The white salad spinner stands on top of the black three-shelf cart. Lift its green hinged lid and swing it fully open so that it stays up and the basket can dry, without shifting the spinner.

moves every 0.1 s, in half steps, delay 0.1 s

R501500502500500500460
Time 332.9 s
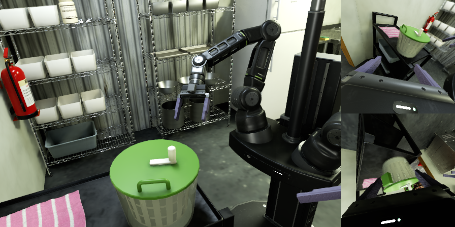C527 R511620468475564427590487458110e606549534 L564619343419548534534491594110e663555385

R495496496499496503460 L501500502
R489490483498488508460
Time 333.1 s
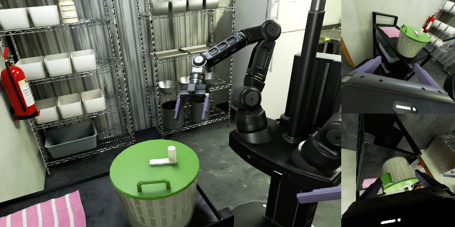C527 R510620468476564427590487459110e605549535 L564619343419548534534491594110e663555385

R482484471499478514500 L499498503
R477480462498472517460
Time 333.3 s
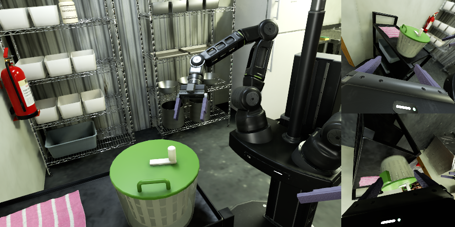C527 R509618464479562425594492467094e600548537 L564619343419548534534491594110e663555385

R476476459499472519460
R476474456500470521460
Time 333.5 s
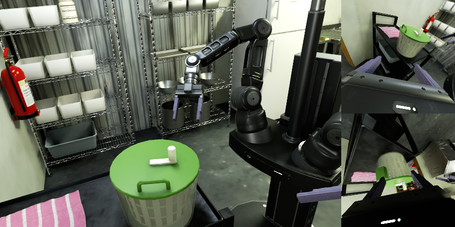C527 R506615460483561422597498478076e593547538 L564619343419548534534491594110e663555385

R478474455500470521460
R480476454500470521462
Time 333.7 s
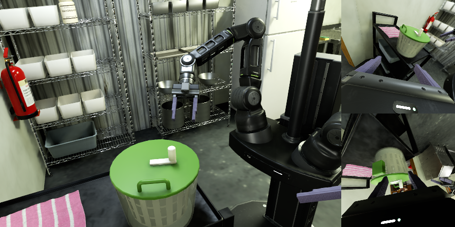C527 R503613454488560421599506489058e586546538 L564619343419548534534491594110e663555385

R479476452500470521500
R479476452501472520500
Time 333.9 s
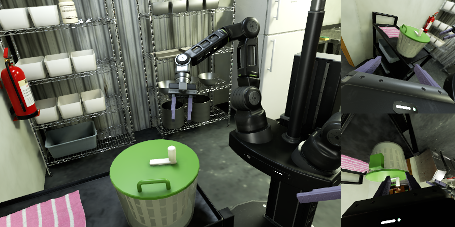C527 R501610449493559420599514502040e579545537 L564619343419548534534491594110e663555385

R481478451504472520500
R482478450504472520500
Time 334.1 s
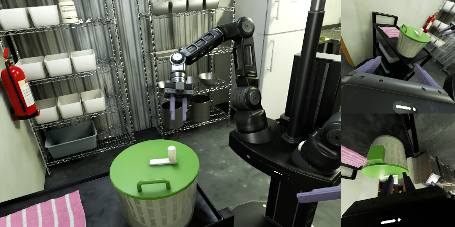C527 R498608443497561421597522513029e573544534 L564619343419548533534491594110e663555385

R482478450504472520500
R481478449505472522500
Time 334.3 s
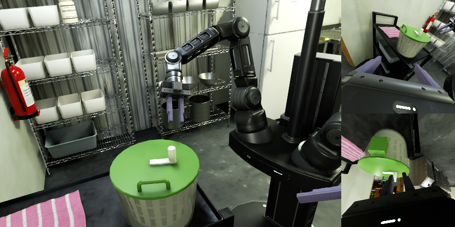C527 R496605437501562422593529524029e567543531 L564619343419548533534491594110e663555385

R481480449506472524500
R483480448508474523500
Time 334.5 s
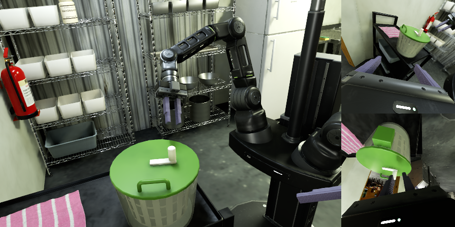C527 R494603431504565424586536535029e562543527 L564619343419548533534491594110e663555385

R486482449510474522500
R484484449510474522500
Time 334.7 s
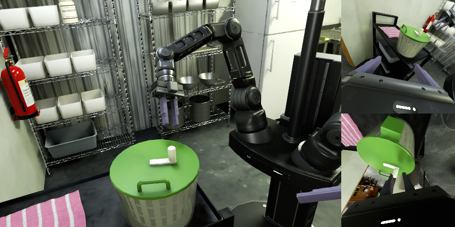C527 R492601425506568427579541545029e557543523 L564619343419548533534491594110e663555385

R485484447510474522500
R485486447511476524500
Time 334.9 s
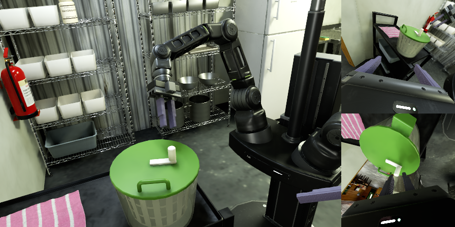C527 R490600419508572431570546555029e552544518 L564619343419548533534491594110e663555385

R488488448511478526500 L501498502
R488490448511478526500
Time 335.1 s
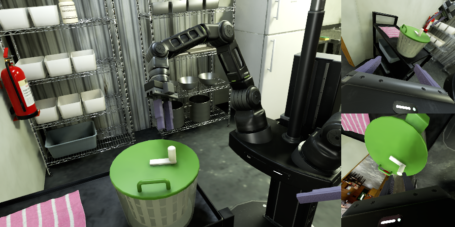C527 R489598413507576435560549563029e548545513 L563619343419548534534491594110e663555385

R489492449513478525500
R489494449513478525500
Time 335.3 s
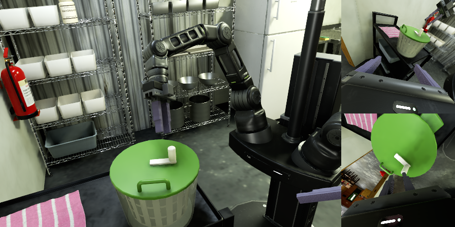C527 R487598407505580440549551571029e544546507 L564619343419548533534491594110e663555385

R490498451514480526500
R490500451514480526500
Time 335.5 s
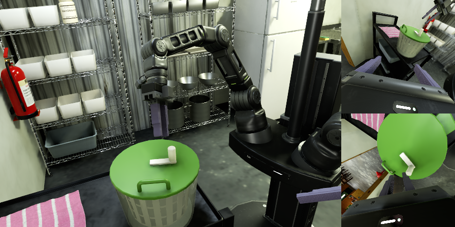C527 R486598401502583445538551577029e541547501 L563619342419548533534491594110e663555385

R491502453516482525500
R491504453517482527500
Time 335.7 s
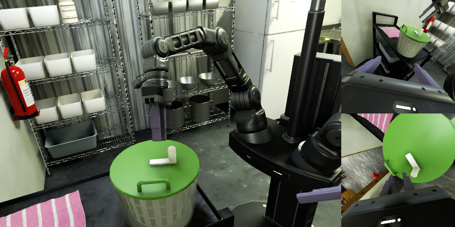C527 R484598396498587450527548583029e539549495 L564619342419548533534491594110e663555385

R492506455517482527500
R492510456517484527500
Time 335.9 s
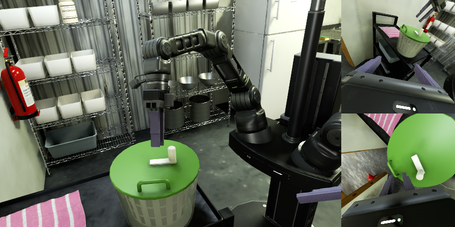C527 R483599390492589456516545588029e538551488 L564619342419548534534491594110e663555385

R493512461514486526500
R496512468512488523500
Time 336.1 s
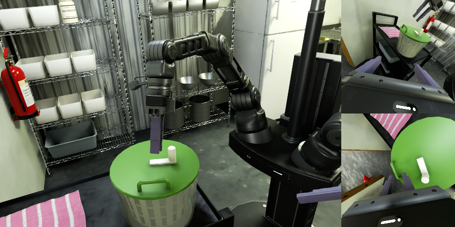C527 R482600385485591461506540591029e539553482 L564619342419548534534491594110e663555385

R496510475512490518500
R497508481510492515500
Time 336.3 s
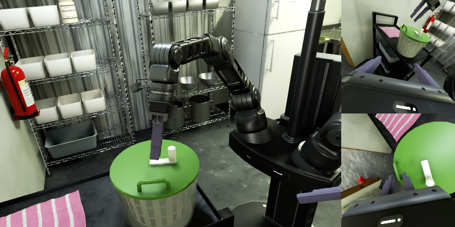C527 R482602382480592465500536593029e539555477 L564619342419548534534491594110e663555385

R498506488507494512500
R499504494502496508500
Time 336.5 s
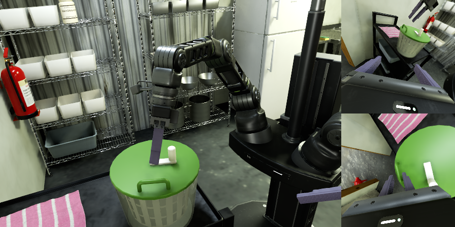C527 R482603380477592467496533594029e540555474 L564619342419548534534491594110e663555385

R500502500502498504500
R501500502501500502500
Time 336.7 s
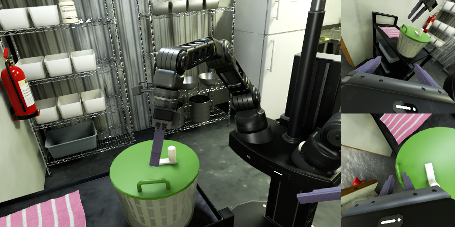C527 R482603380476592468494532595029e540555474 L564619342419548534534491594110e663555385

hold
hold
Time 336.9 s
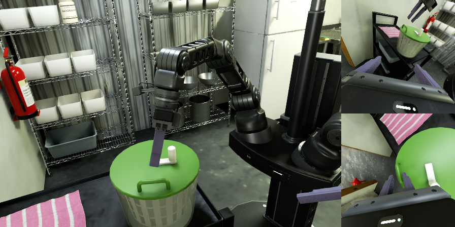C527 R482603379475591468495532595029e540555474 L564619342419548534534491594110e663555385

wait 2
R500498504
R501496506
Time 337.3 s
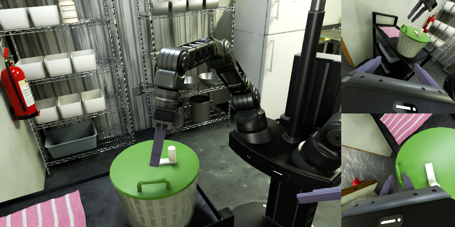C527 R482603380475591468495532595029e540555474 L564619342419548534534491594110e663555385

hold
R500498504
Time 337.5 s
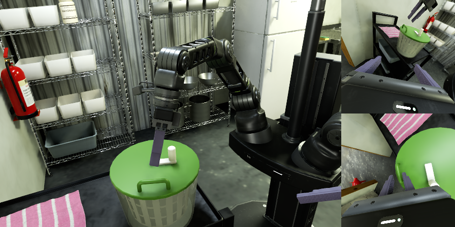C527 R482603380475591468495532595029e540555474 L564619342419548534534491594110e663555385

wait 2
R499518498
R498536492
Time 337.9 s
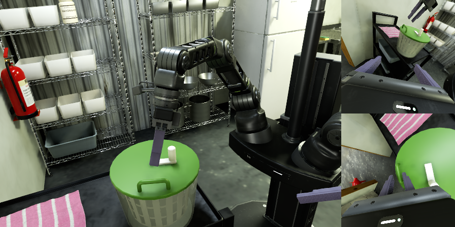C527 R482603380475591468495532595029e540555474 L564619342419548534534491594110e663555385

R496548488
R495550487
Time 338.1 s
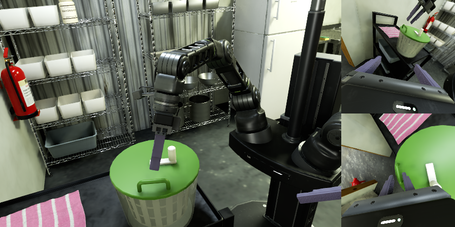C527 R481608378476591468495532595029e540556473 L564619342419548534534491594110e663555385

R496544488
R497532490
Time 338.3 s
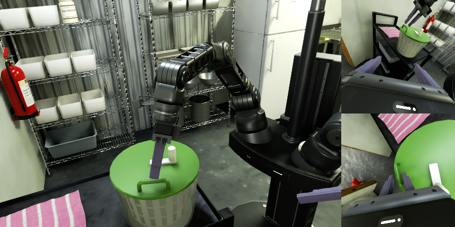C527 R481614376476591468495532595029e539557472 L564619342419548534534491594110e663555385

R498520496
R500510500500500500480
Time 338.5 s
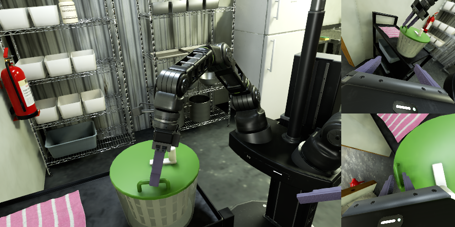C527 R480617375475591468495532595029e538558471 L564619342419548534534491594110e663555385

R501504502
hold
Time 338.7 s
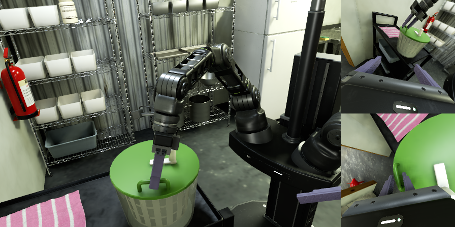C527 R480618375476592468495532595029e538558471 L564619342419548534534491594110e663555385

R499500503
hold
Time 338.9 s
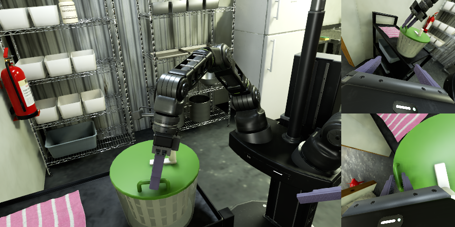C527 R480619375475592468495532595016e538558471 L564619342419548534534491594110e663555385

hold
hold
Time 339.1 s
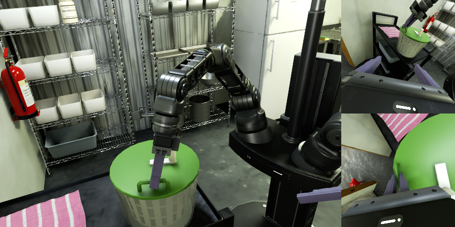C527 R480619375476591468495532595012e538558471 L564619342419548534534491594110e663555385

R500500504500500500497
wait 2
R501486506496500500500
R500468509493500499500
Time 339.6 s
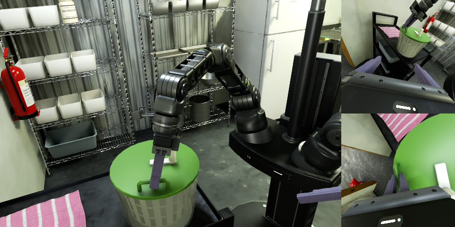C527 R480618375476591467495533594012e538558472 L563619342419548534534491594110e663555385

R499444514488502499500
R500426521486502499500
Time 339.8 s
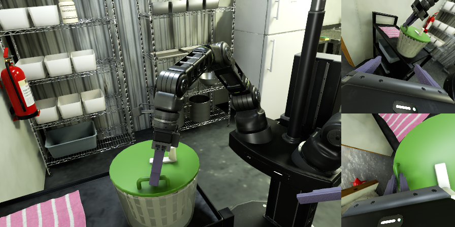C527 R480613376476589462495537593012e539556475 L564619342419548534534491594110e663555385

R498412530483500498500
R498402539481500499500
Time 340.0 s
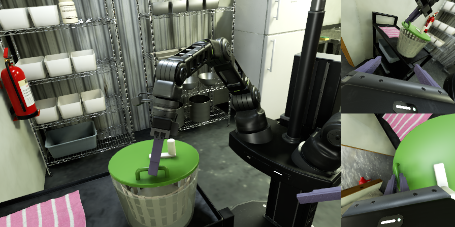C527 R480604378476587456495544590012e540553481 L564619342419548534534491594110e663555385

R498400551479500500500
R497404558479500500500
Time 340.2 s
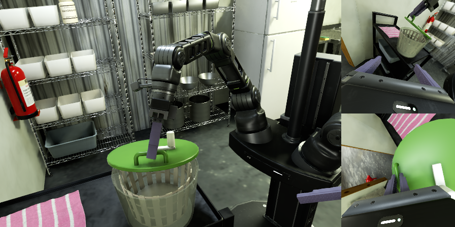C527 R480594383477583449495552585012e541549488 L564619342419548534534491594110e663555385

R497410565481502499500
R495416571481502499500
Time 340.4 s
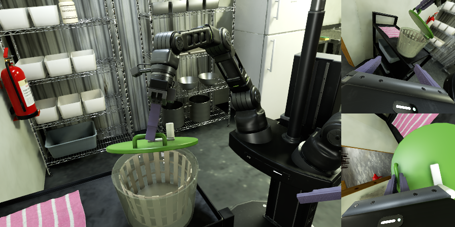C527 R480584389477578442496559581012e544547496 L564619342419548534534491594110e663555385

R494422578479500500500
R494430582481500499500
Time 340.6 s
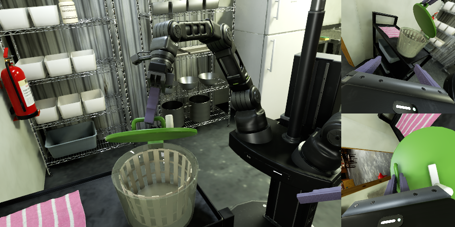C527 R479576397478573435496566575012e547544505 L564619342419548534534491594110e663555385

R494438590482502501500
R494444594482502501500
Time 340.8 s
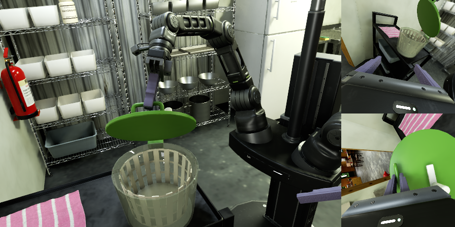C527 R479569406478568430496571570012e551543513 L564619342419548534534491594110e663555385

R494452599482502501500
R495460600483502502500
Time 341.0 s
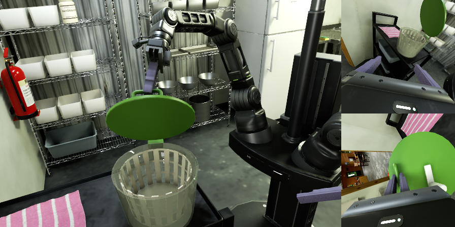C527 R478564416479562424497577564012e556543520 L564619342419548534534491594110e663555385

R494470603485502501500
R494478603486502503500
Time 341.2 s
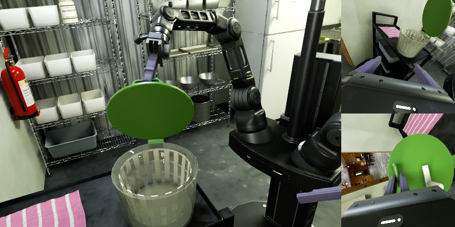C527 R478560427480556420498581558012e561543526 L564619343419548534534491594110e663555385

R492488604484502504500
R491496602486502503500
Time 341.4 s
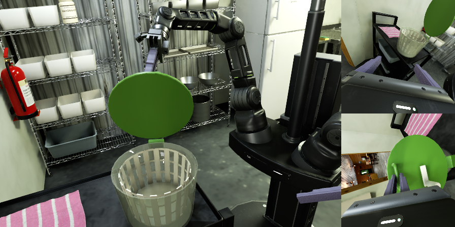C527 R478559438480550416498586552012e566543531 L564619343419548534534491594110e663555385

R491504593488504504500
R489510581489504506500
